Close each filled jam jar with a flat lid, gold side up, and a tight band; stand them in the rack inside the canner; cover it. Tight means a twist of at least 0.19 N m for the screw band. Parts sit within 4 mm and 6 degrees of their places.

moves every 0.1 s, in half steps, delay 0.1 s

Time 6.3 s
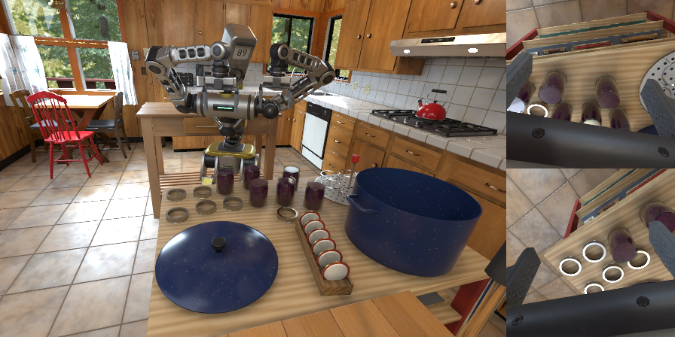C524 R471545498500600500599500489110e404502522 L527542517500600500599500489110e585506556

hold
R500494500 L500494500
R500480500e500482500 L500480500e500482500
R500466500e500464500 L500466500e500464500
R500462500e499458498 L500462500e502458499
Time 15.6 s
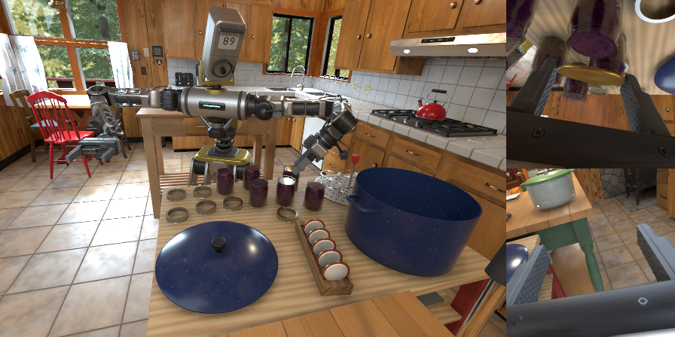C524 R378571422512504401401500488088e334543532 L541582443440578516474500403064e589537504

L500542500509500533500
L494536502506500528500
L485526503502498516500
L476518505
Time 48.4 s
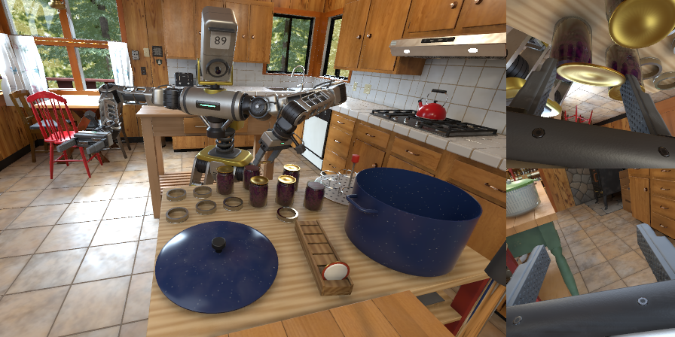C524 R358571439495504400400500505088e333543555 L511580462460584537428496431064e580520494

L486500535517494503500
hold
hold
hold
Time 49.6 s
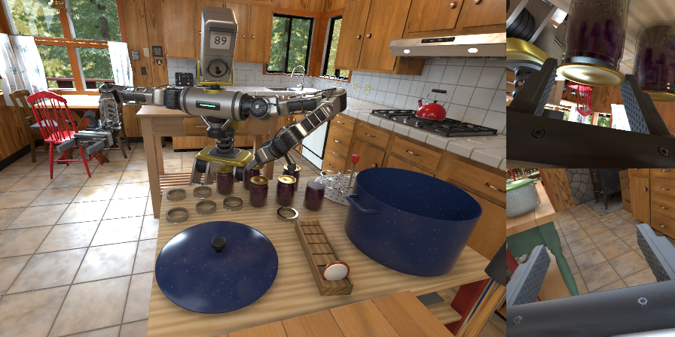C524 R358571439495504400400500505088e333543555 L506591469450571550429500429064e581528491

L490504510
L497506502
hold
hold
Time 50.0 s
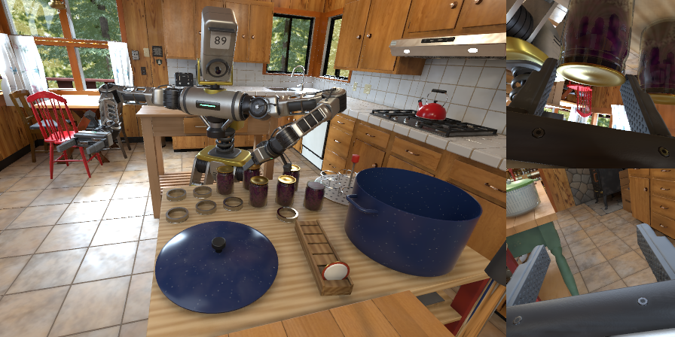C524 R358571439495504400400500505088e333543555 L504592471450570550429499429064e581528490

L500504500500500500517
hold
hold
hold
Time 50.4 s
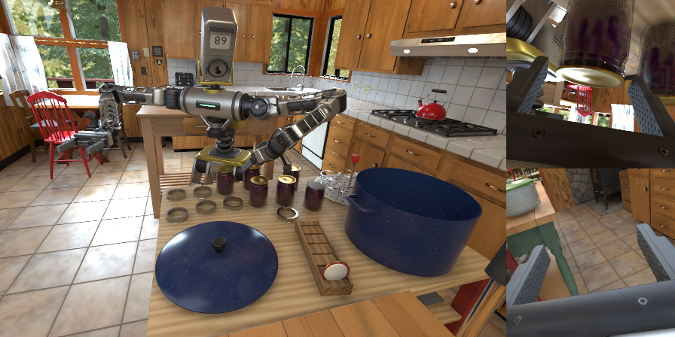C524 R358571439495504400400500505088e333543555 L504592471449570550429499429081e581528490

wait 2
L500478500
L501458494497500500500
L503456460485502496500
L506466424471506494500
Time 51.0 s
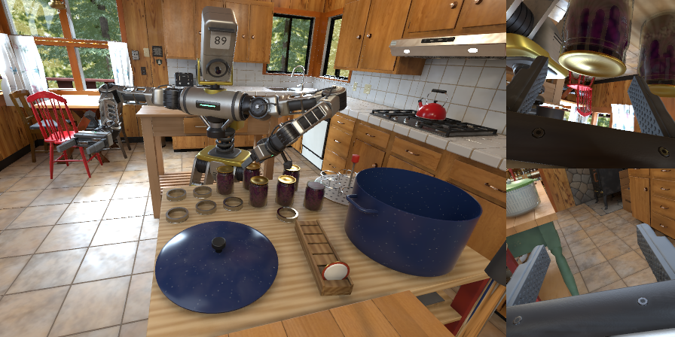C524 R358571439495504400400500505088e333543555 L505586470450572548429498429081e581526491

L508478408465508493500
L507490414467508492500
L507498414467506492500e485634452
L511500396460506489500e462630441
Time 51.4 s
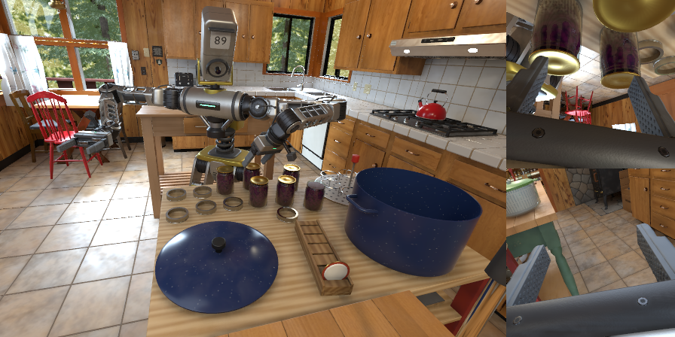C524 R358571439495504400400500505088e333543555 L506582451457585531425485436081e580547483

L512496377452510485500e449592433
L519500370450512482500
L529504370450514479500
L542506373450516479500
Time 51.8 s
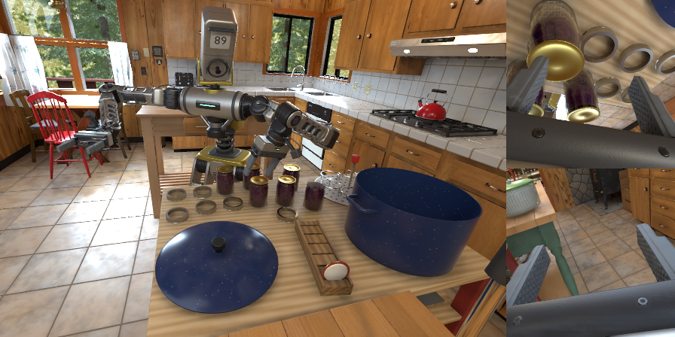C524 R358571439495504400400500505088e333543555 L510582424468595503418474449081e570561471

L550508375449516478500
L560508378448514476500
L566508380448514473500
L572506384450514472500
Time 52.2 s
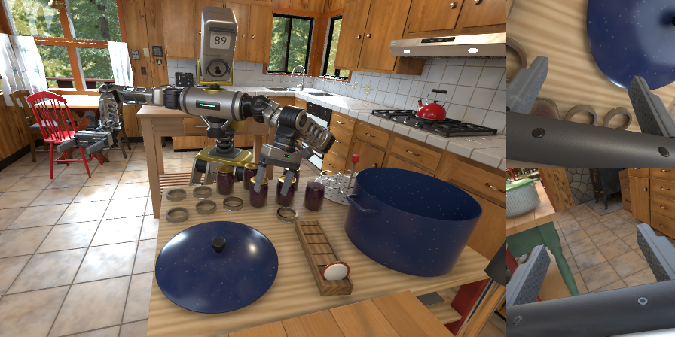C524 R358571439495504400400500505088e333543555 L522583397482594471409473468081e568561468

L575504389452514471500
L584502395453512470500
L589504401455510468500
L588514407458510469500
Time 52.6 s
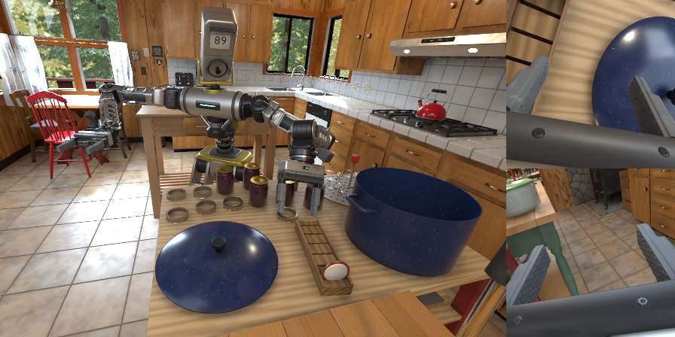C524 R358571439495504400400500505088e333543555 L539584374497581442402485484081e568562469

L581528417462508471500
L553540444473506480500
L526544474486504488500
L509530491
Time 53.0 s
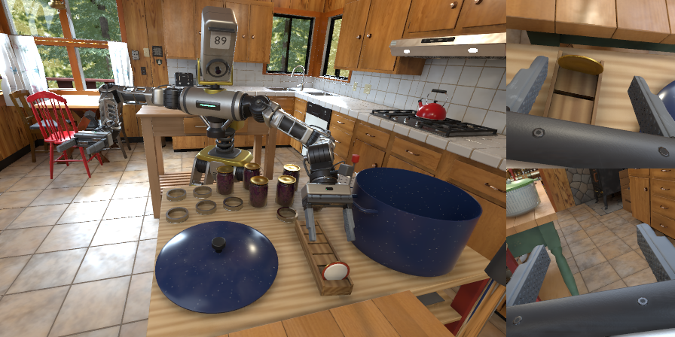C524 R358571439495504400400500505088e333543555 L553591359506566425400499491081e568565470

hold
hold
hold
L501518492
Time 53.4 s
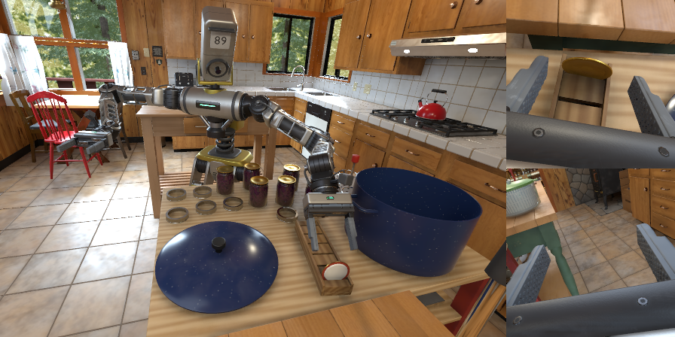C524 R358571439495504400400500505088e333543555 L553593359507565424400500492081e568565470

L502538482
L501548474
L501546474
L502534482
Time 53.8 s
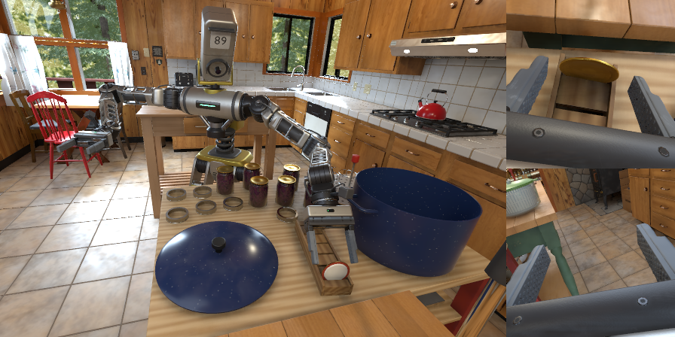C524 R358571439495504400400500505088e333543555 L554602354507565424400500492081e563570467

L502520489
L501508494
L499502498498500501500
hold
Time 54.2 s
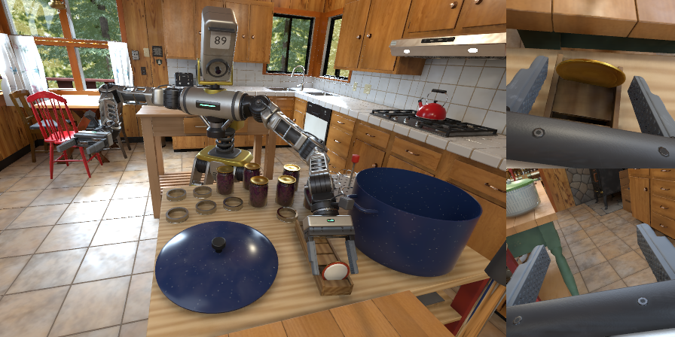C524 R358571439495504400400500505088e333543555 L554605352506564424400500492081e561571465

L500500500500500500477
L500500500
hold
hold
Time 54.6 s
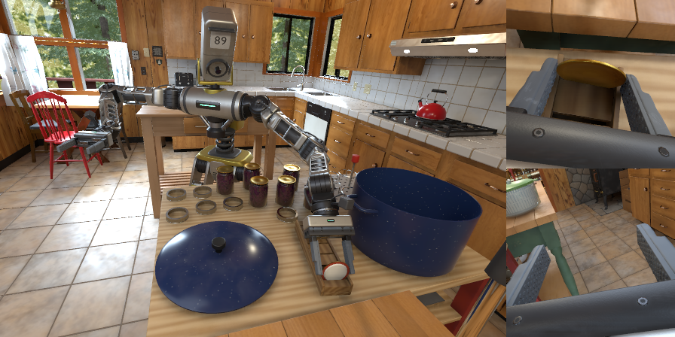C524 R358571439495504400400500505088e333543555 L554605352506564424400500492064e561571465

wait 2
L500478500
L501454502
L501428504500498503500
L501412512501494509500
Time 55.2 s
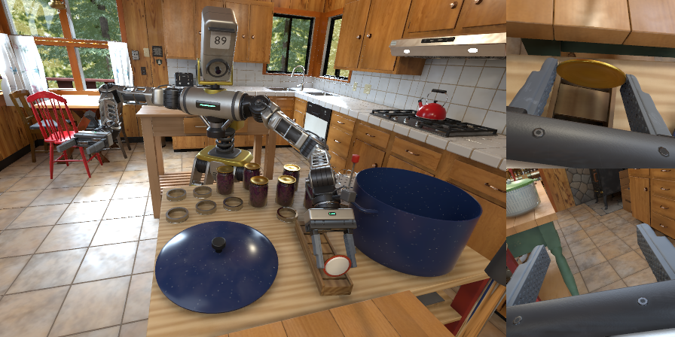C524 R358571439495504400400500505088e333543555 L554596353506564424400499491064e563568465

L505400534505486524500
L509402560509480540500
L513414582516472553500
L514428591519466560500
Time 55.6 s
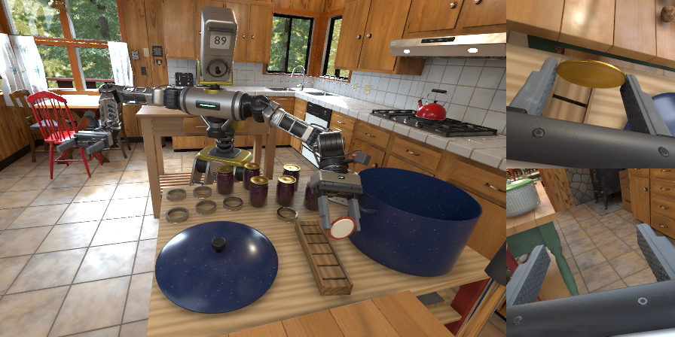C524 R358571439495504400400500505088e333543555 L556575365499570428407474475064e571559471

L512444588518466556500
L510458579518468549500
L508466576520470545500
L507480579523468545500e528368576
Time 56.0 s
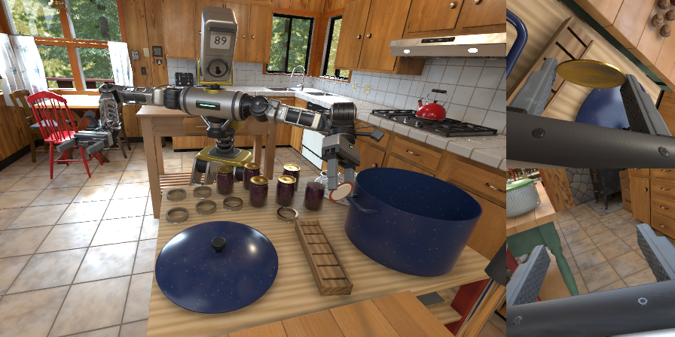C524 R358571438495504400400500505088e333543555 L558564384487577438435446447064e581542485

L509494585525464548500e515388578
L516506590526460553500
L518524603534454557500
L518536613539448561500
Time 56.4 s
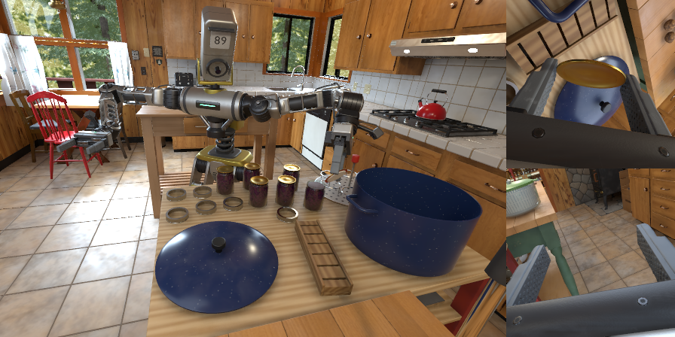C524 R358571439495504400400500505088e333543555 L561566402475581448473442423064e583522503

L517542619543444560500
L518546620548444556500
L518546618551446554500
L517542609550450548500
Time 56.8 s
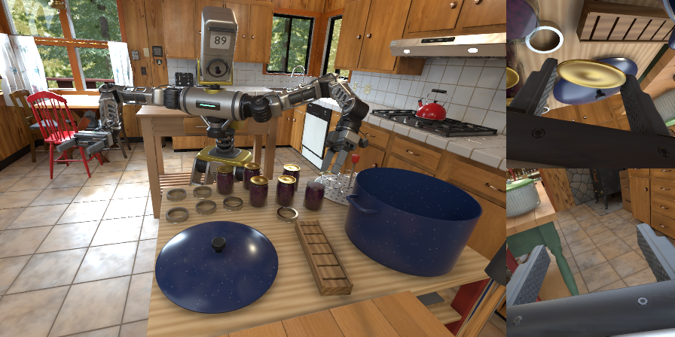C524 R358571439495504400400500505088e333543555 L564575428458583462528472408064e581515519

L512532585539462536500e493492537
L508520559528474524500e496498525
L504510529515488511500
L503504508
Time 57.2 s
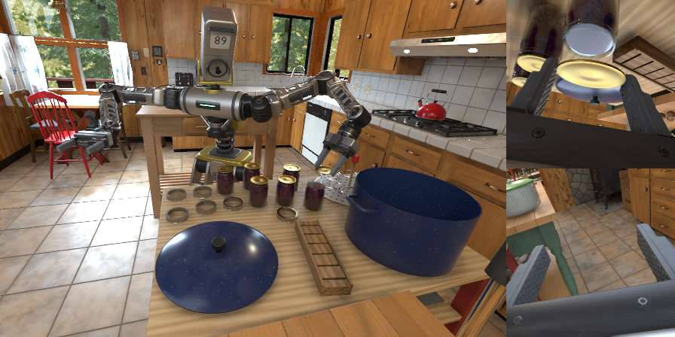C524 R358571439495504400400500505088e333542555 L566580441449581470550499413064e580514525

hold
L502500499500500500500
L500504500
L500522500498498504500
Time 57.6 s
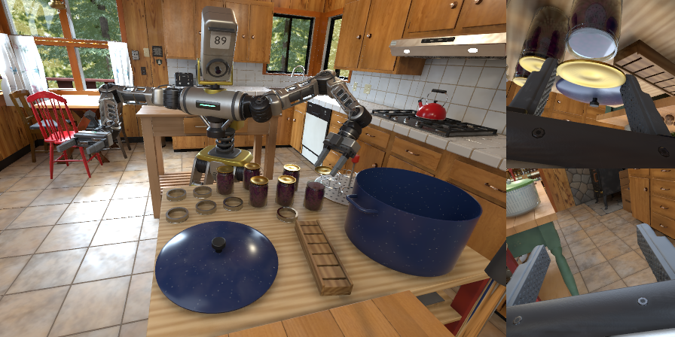C524 R358571439495504400400500505088e333542555 L566580441449581470550500413064e580514525

L500538500496500508500
L497542500496500508500
L493536497496500505500
L485526493
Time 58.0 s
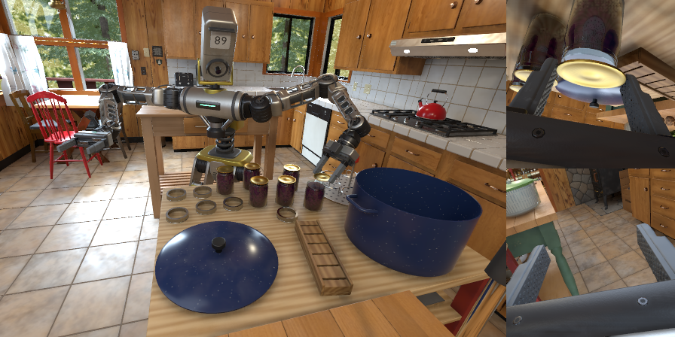C524 R358571439495504400400500505088e333542555 L565589441445577468550500413064e582518524

L479516488
L478510486
L479504488
L487504492
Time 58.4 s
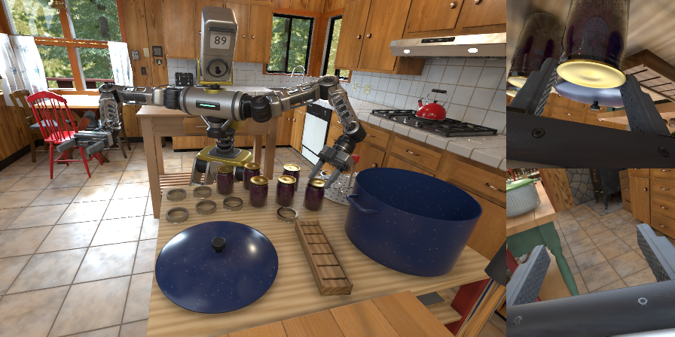C524 R358571439495504400400500505088e333542555 L561591438445577468550500413064e582519521

L496506498
hold
hold
L502502499500500500517
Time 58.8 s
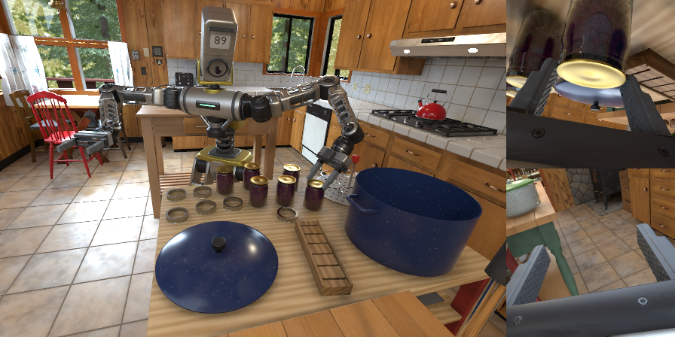C524 R358571439495504400400500505088e333542555 L560592438445577468550500413064e582519521

hold
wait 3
L500500500
hold
hold
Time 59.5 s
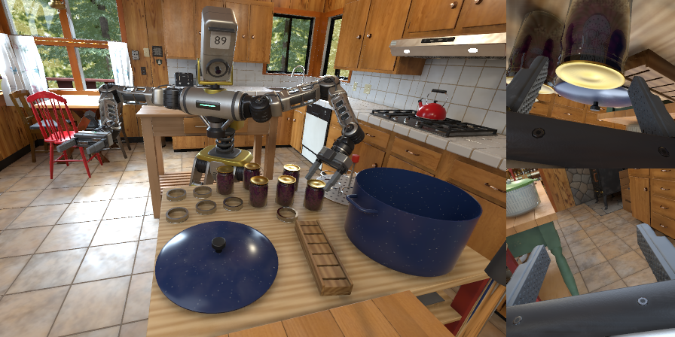C524 R358571439495504400400500505088e333542555 L560592438445577468550500413081e583519521

Le502508506
Le505520511
Le509534516
Le509536516
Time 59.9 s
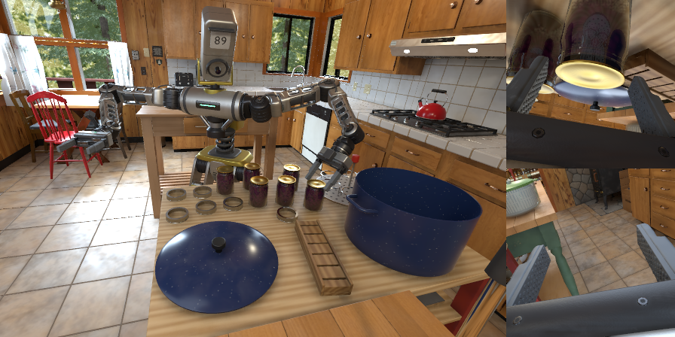C524 R358571439495504400400500505088e333542555 L560592438445577468550500413081e584523523

Le508538514
Le507538513
Le505538514
Le504536512
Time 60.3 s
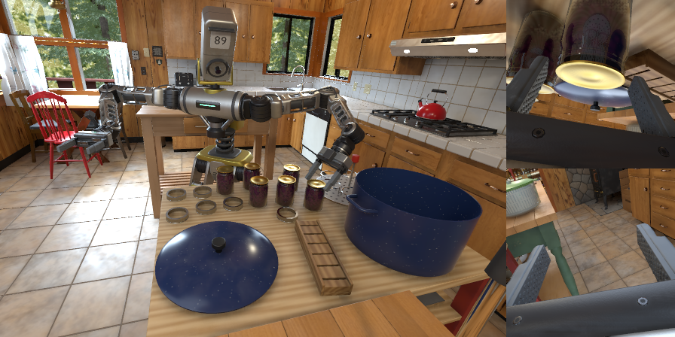C524 R358571439495504400400500505088e333543555 L560592438445577468550500413081e585532525

Le503530508
hold
hold
hold
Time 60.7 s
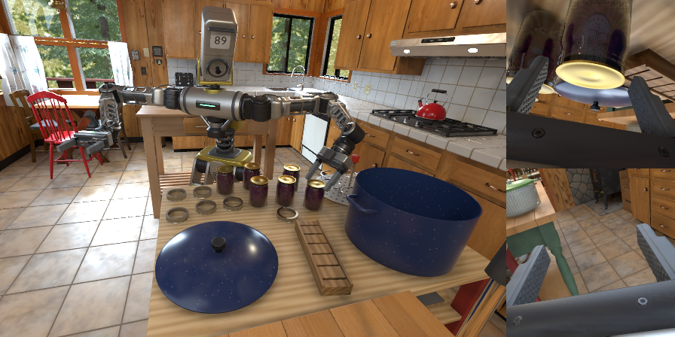C524 R358571439495504400400500505088e333543555 L560592438445577468550500413081e586535526

R528508504511492505500 L500478500
R557518508521484509500 L492458499
R585528512532476514500 L461458494500506493500
R603536517536468516500e501478474 L425470485498512484504e502488482
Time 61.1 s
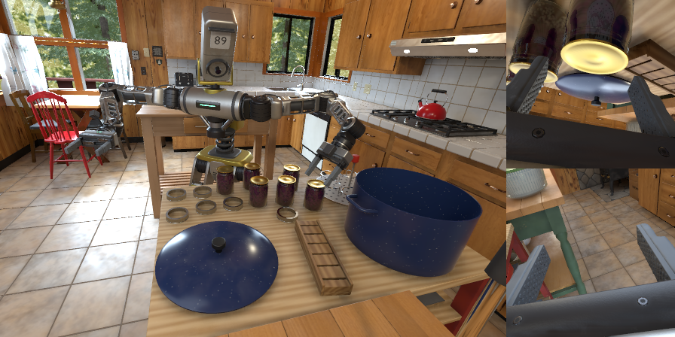C524 R369575440505518402400494494088e333540553 L557585438446578469549499413081e585533526

R617538519538460515500e501478464 L398484478498516480500e504494458
R628538523538452515500e505464449 L386492476498518477500
R634536524531446512500e516444427 L382498477500520476500
R632538525527444507500e523432416 L382500477501520477500
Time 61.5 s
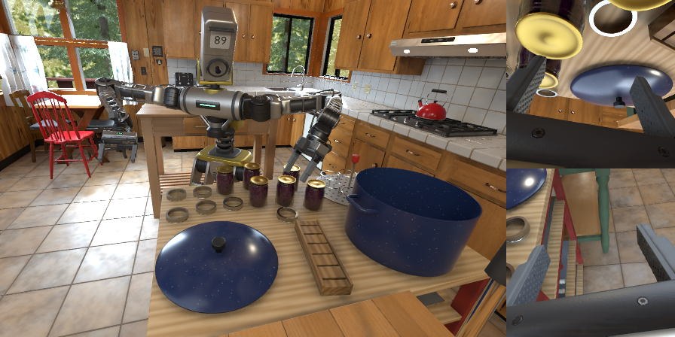C524 R400584446538547420412490453088e335532542 L530583432458588475533489406085e586533513

R628536526522444504500 L382498477502520479500
R629532528517442500500 L382498477502520479500
R629530528511440495500 L383504478502522479500
R630530529506440488500 L384510476502522479500
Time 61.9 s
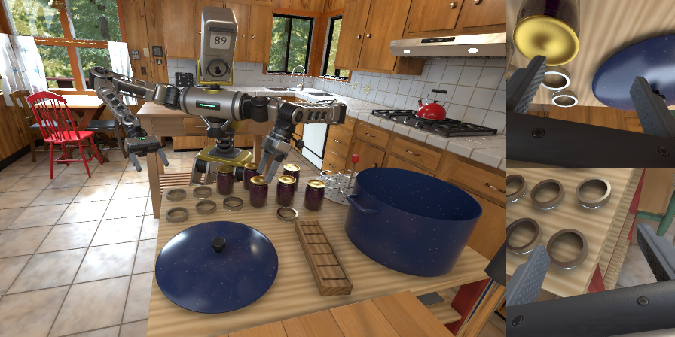C524 R425590451564554445437497423088e343523522 L507583428469593482518487403085e580543483

R628528531502440482500 L384522476503520480500
R626526530498442477500 L385532477503520480500e394546381
R619522528496448474500 L389540479506522481500e388534400
R606518524492456471500 L390544481506522481500e383528417
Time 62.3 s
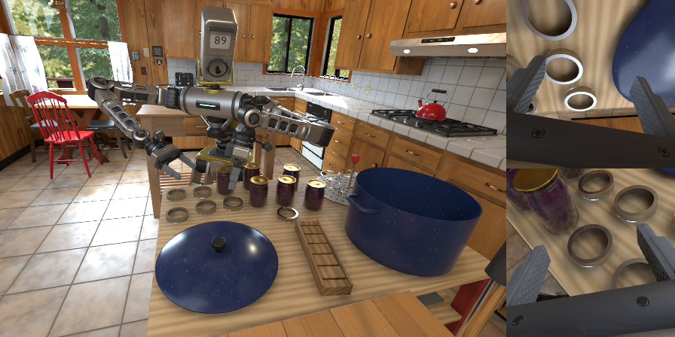C524 R453596457588541479475503403088e352536503 L483590423481598489501489401085e557554456

R586514519490466473500 L390548481506522481500
R565510515492476479500 L389546479505522484500
R535504507495486486500 L392546480507522485500
L397542481507520485500
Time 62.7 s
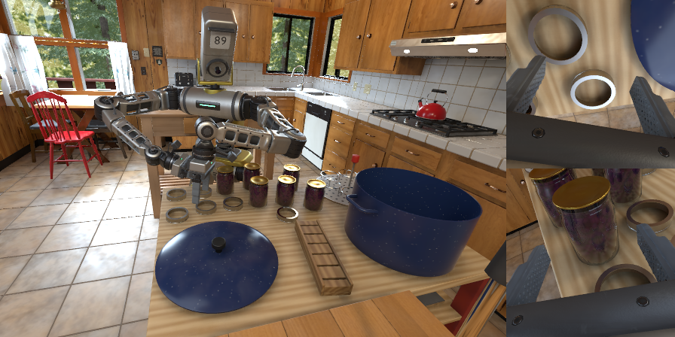C524 R467598461597526496496500400088e359550496 L456601418495600498481497402085e529559444

R499500498 L418534485506516488500
L444524491503512493500
L474512494500506497500
hold
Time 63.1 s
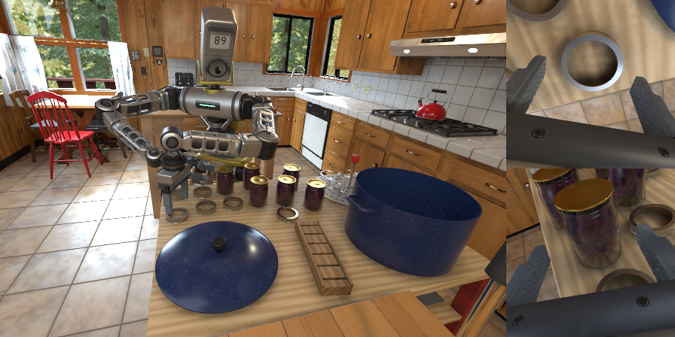C524 R467598460597526496495500400088e359550496 L446605416500600500474500403085e512559442

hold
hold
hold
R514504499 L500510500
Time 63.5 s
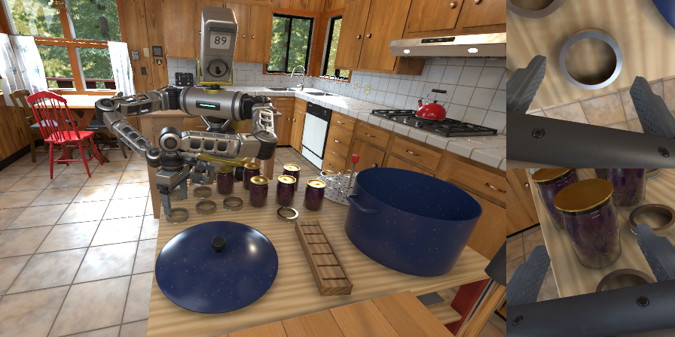C524 R467598460597526495495500400088e359550496 L446605416500600500474500403085e512559442

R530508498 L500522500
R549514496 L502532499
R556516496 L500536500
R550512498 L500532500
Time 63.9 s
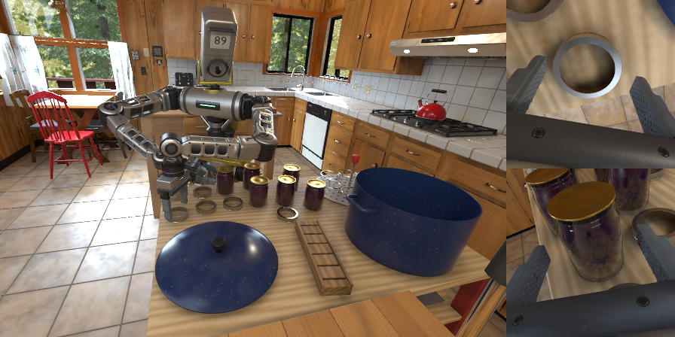C524 R477600460597526496495500400088e366555492 L446611416500600500475500403085e513562442

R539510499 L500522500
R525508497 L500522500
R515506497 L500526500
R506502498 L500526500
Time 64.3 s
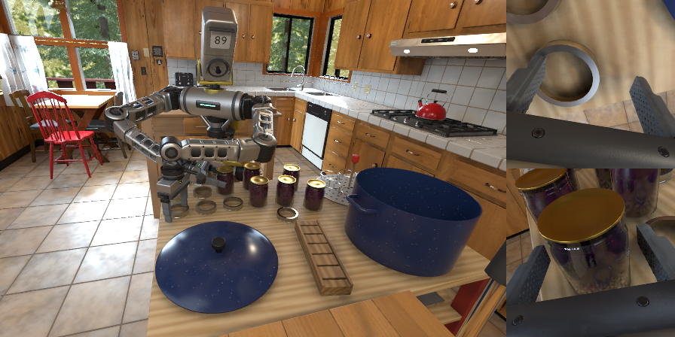C524 R483602460597526495495500400088e370557490 L446612416500600501474501403085e512562443

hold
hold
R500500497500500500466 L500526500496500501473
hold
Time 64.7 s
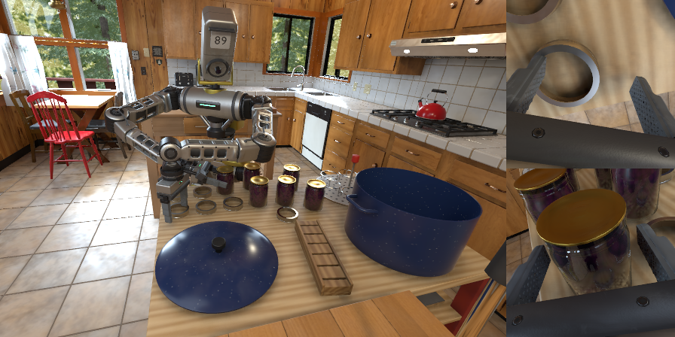C524 R483602460597526495495500400074e371558489 L446612417502600503474504404075e511562443

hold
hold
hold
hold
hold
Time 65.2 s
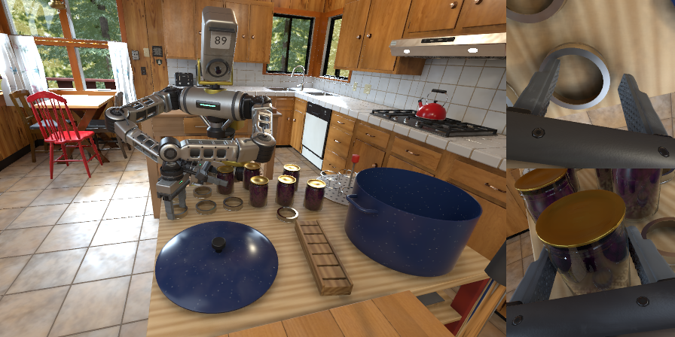C524 R483602460597526495495500400067e371558489 L445612417501600503474503403060e511562443

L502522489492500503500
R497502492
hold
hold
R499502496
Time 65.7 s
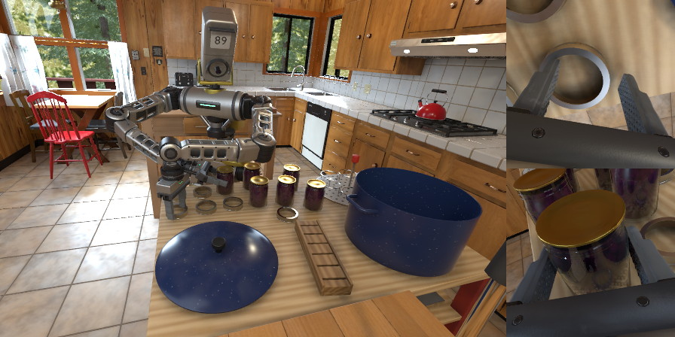C524 R483602460597526495495500400067e371557489 L445612417501600503474503403060e511562443

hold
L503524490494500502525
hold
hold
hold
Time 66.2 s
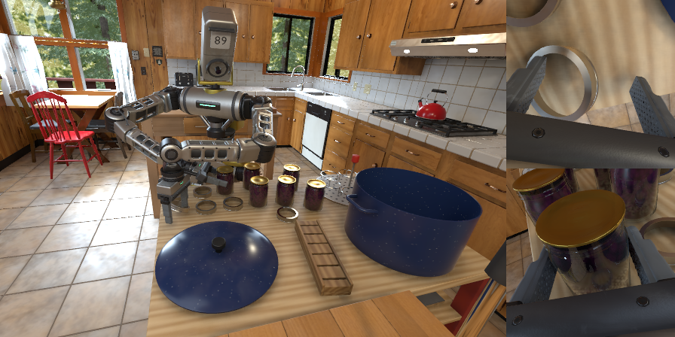C524 R483602459597526496495500400067e371557489 L446613416501600503474503404085e512562443

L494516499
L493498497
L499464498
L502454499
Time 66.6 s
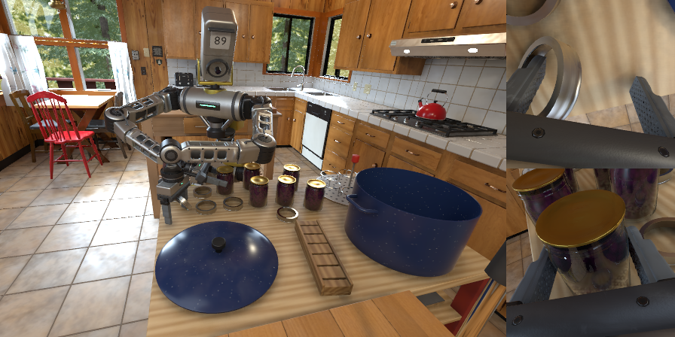C524 R483602459597526496495500400067e371557489 L446611416500600501474501403085e512562442

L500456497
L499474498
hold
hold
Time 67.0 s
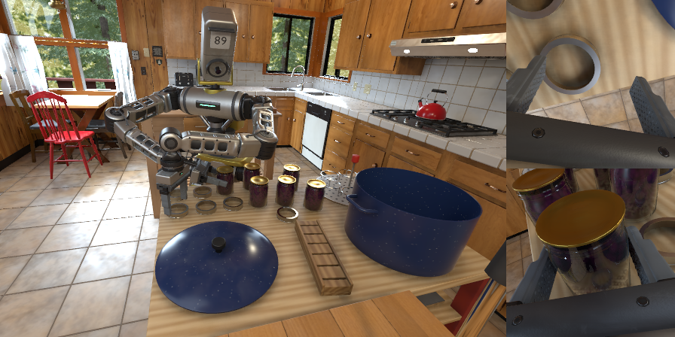C524 R483602459597526496495500400067e371557489 L446605416500600500474500403085e512559442

hold
L500500500
L500500503500504500500
L498500511500528500500
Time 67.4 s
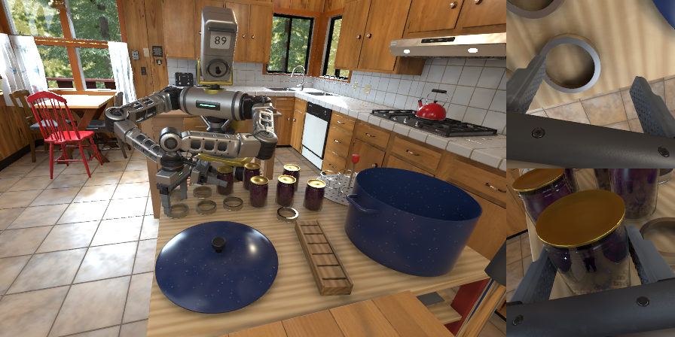C524 R483602459597526496495500400067e371557489 L446605416500600500470500405085e512559442

L495502521500556500500
L494502526500568500500
L494502526500564500500
L497500517500540500500
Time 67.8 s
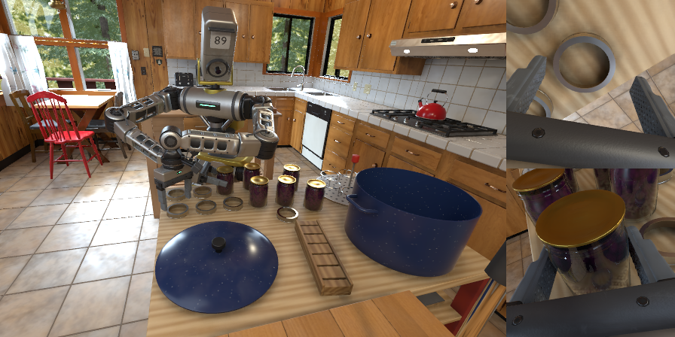C524 R483602459597526496495500400067e371557489 L445605421500600500433500425085e513559442

L499500506
hold
hold
L499516498
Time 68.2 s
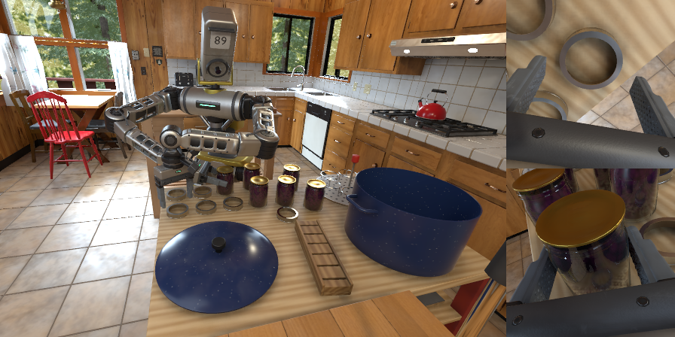C524 R483602459597526496495500400067e371557489 L444605422500600500429500429085e513559442

L499534498
L500540500
L500538500
L500528500
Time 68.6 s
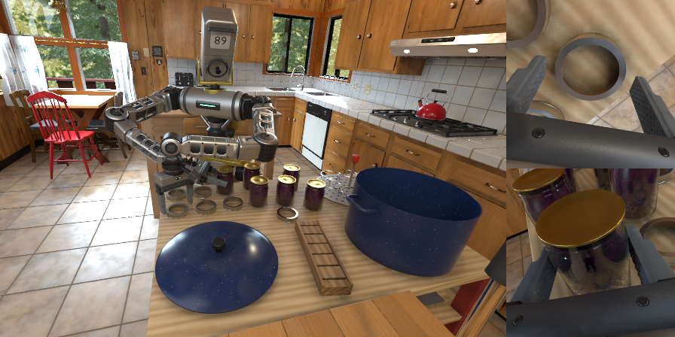C524 R483602459597526496495500400067e371557489 L444613422500600500429500429085e513562442

L500518500
L500508500
hold
hold
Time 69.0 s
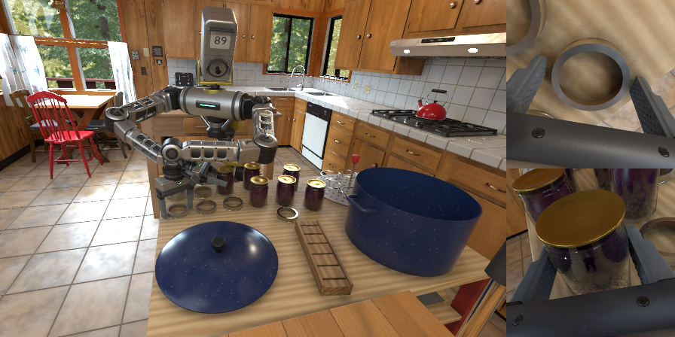C524 R483602459597526496495500400067e371557489 L444615422500600500429500429085e513563443

L500502500500500500473
hold
hold
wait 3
L502480499
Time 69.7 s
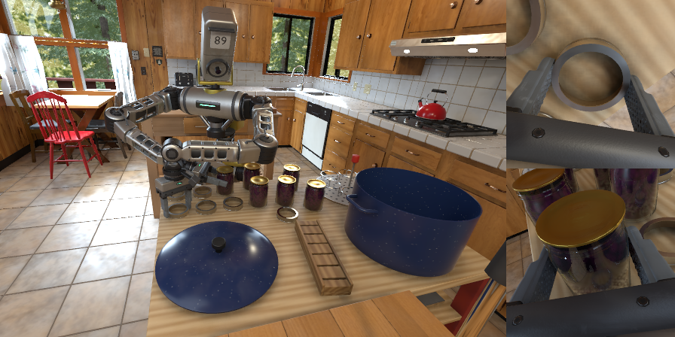C524 R483602459597526496495500400067e371557489 L444615422500600500429500429069e513563443

L510456500
L537440500502494503500
L567436501504488505500
L590440509505486506500
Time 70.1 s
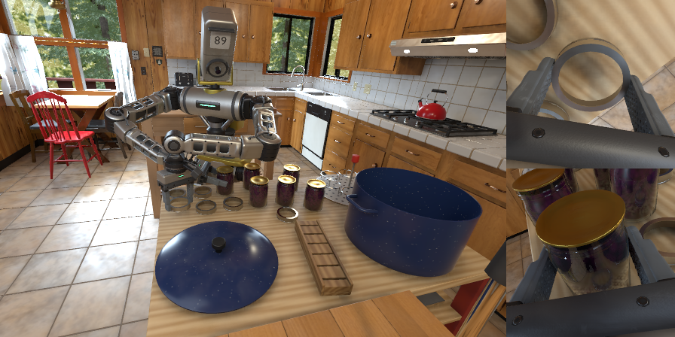C524 R483602459597526496495500400067e371557489 L450605422498600501431499427070e522559442

L598444520506484508500
L596446537507480510500
L587446555507478510500
L572448576509478509500
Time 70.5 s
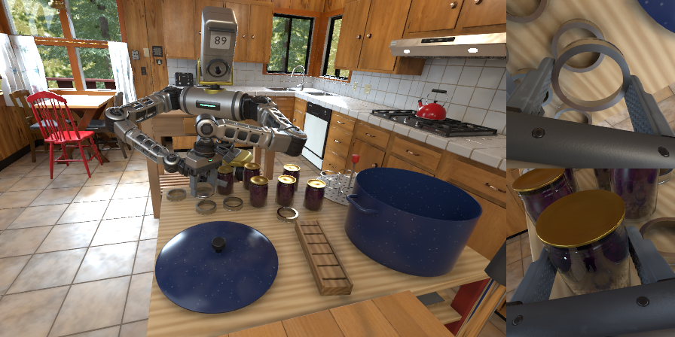C524 R483602459597526496495500400067e371557489 L471593428491600503442497419069e545555449

L558454591509480509500
L542466603509480509500
L529482605510482507500
L515502583509488506500
